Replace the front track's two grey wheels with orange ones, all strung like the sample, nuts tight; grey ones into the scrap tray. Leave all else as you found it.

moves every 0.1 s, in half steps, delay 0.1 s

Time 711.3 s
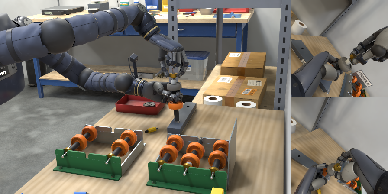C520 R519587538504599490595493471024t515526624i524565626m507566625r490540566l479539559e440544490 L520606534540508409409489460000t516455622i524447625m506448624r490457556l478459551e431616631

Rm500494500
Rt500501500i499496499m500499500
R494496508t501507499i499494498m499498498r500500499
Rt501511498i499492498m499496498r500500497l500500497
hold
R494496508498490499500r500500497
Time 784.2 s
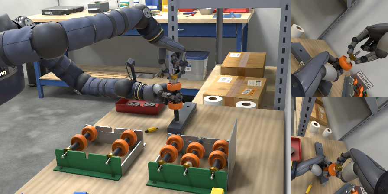C520 R519588539505599490593499536017t510530623i524560625m507565626r491541557l479540552e438544476 L520607534542506409409499458000t517456622i524447625m506450624r490458556l478459551e428620628

R497494503501564494500
R497494501500546496500t514528489i498492497m498479491r500501499l500501499
hold
R496494498498508499500t518529488m497478490r500502499
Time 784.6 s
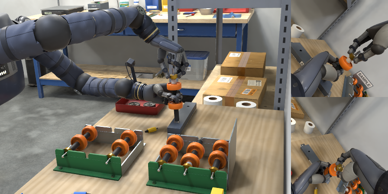C520 R519588540505599490600495500017t507530623i523558624m508567626r490542556l478541551e439541483 L520607534542506409409499458000t517456622i524447625m506450624r490458556l478459551e428620628

hold
Rt516527489m498479490
R496492500t509513497i499496499m499490497r500499500e503510499 Lt503471483i494520491m499514490r500499499
Rt499500500i499500500m501500500e504514500 Lt503475486i495518492m499512492
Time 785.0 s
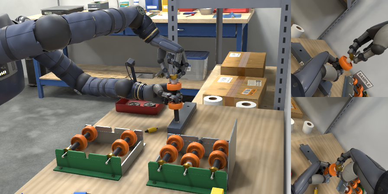C520 R519588540505599490600495499017t508531623i524559624m506566626r490543556l478542551e439541483 L520607534542506409409499458000t517456622i524447625m506450624r490458556l478459551e428620628

Rt500498500i500501500m501502500 L492498529503496503500t502477489i495517493m499511493
Rt501497500i499503500m500502500 L495498522505496509500t502480490i496516493m500510493
Rt501496500i499504500m500503500 L497496516506496511500t501481491i497515494m499509494
Rt503492500i500510500m500507499r500499502l500499502 L499492508507498514500t501482492m497508495
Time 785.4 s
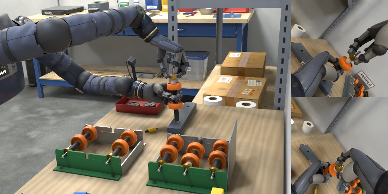C520 R519588540505599490600495498023t507528623i524561625m507570627r490542556l478542551e439543483 L521607534542510410410496457000t517457622i524447625m508450624r490457556l478459551e429618629

R497478503t505485501i501521500m500514499r500499506l500498505e499500502 L501492503507498514500t501483492i497513495
R495456507t505487501i500520500m499510499r500499505l500499504e498490505 L504492495507498514500t502483493
R483448488499502502500t504492500i499510500l501499506 L505492489507500514500
R467450460502506501500t503498500i499501500r500500502 L505492485507500514500t501484493
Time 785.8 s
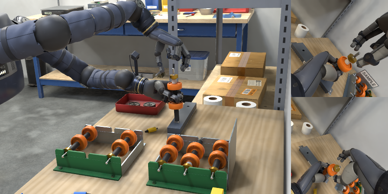C520 R518581540505599490600495498054t513514624i524583625m507582625r490541561l478540555e439542484 L521606533542519411411488456000t516457622i524449625m507451624r490457556l478459551e434613629

R452470429504508502500m500499500r500500502l501499503 L503488484506500511500m499507496
R441492404504510502500i500498500r500500502 L500480489
R436506398504512502500r500500502l500500501e462498387 L499468497502502501500e515478505
R435510399504512502500r500500502e455500393 L498456499e517474505
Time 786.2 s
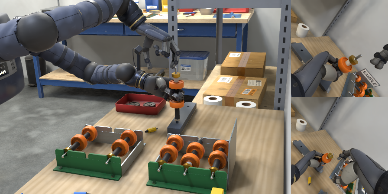C520 R507576523504600491599495491054t515513624i524581625m506581625r490541563l479539559e435538467 L522604531540524412412484456000t516457622i524449625m507451624r490457556l478459551e439609628

R435510399501510503500r500500502e448504399 L493452497504502500500i497511496e521472503
R434510397501510503500e441508404 L482454490513504501500e523466501
R435510395503510503500e435510408 L466464478525508502500e528460497
R435510395503512503500e428514414 L450484465540514502500e532456488
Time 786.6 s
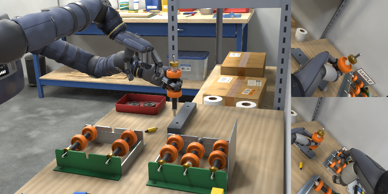C520 R493578500504600493598495482053t515513624i524581625m506581625r490540566l479539560e423539443 L519594529537531412411487457000t516457622i524448626m507451624r490457556l478459551e444603628

R434510397503512503500e422516420 L439500456548518501500e535454476
R436510398504512502500e415518426 L436502452549520502500e535454465
R436508398504512502500e410520432 L438502453549520502500e533456454
R436508398503510503500e405520439 L438502453549518502500e534452443
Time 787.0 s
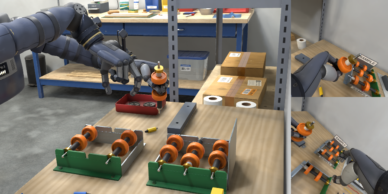C520 R479581477502600496596497473053t515513624i524581625m506581625r490540566l479539560e406542425 L506595520525561425406499467000t516457622i524448626m507451624r490457556l478459551e451593623

R436510398501510503500e401522448 L436504452549518504500e531450433
R436510398502512501500e397526455 L436504452549518504500e528452427
R436508398504512502500e393528464 L436504452549520502500e521452417
R436508398504510502500e394528473 L437504450551520503500e515452411
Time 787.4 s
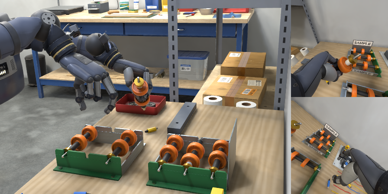C520 R465583454501600498594498465053t515513624i524581625m506581625r490540566l479539560e383548412 L491597510515585450402506482000t516457622i524448626m507451624r490457556l478459551e458583610

R444506412502510501500 L436504452549518502500e508454407
R457506433501508503500 L436504452549518502500e499454402
R474502460 L437506450549518504500e492442398
R491500485500502500500 L435508450549518504500e484426397
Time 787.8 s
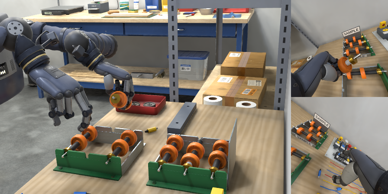C520 R454584436500600500591500459053t515513624i524581625m506581625r490540566l479539560e363553408 L477599500508598485400508499000t516457622i524448626m507451624r490457556l478459551e460572589

R499500497 L437516450549518502500e474430399
L438528451548518501500e462464398
L450544460536514503500
L468562477521508503500
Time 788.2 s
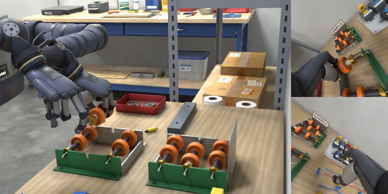C520 R453584435500600500591500458053t515513624i524581625m506581625r490540566l479539560e361554408 L463605490506598520401503515000t516457622i524448626m507451624r490457556l478459551e454560566

L488566493509504500500
L497560501
L499540502
hold
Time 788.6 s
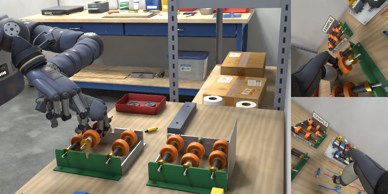C520 R453584436500600500591500458053t515513624i524581625m506581625r490540566l479539560e361554408 L460619489507596527402502518000t516457622i524448626m507451624r490457556l478459551e450566559

hold
L500498500
hold
hold
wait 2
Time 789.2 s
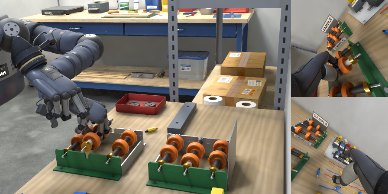C520 R453584435500600500591500458053t515513624i524581625m506581625r490540566l479539560e361554408 L460619489507596526402502518000t516457622i524448626m507451624r490457556l478459551e450568560

hold
R503502499
R504504495 L499498502
R502502495
hold
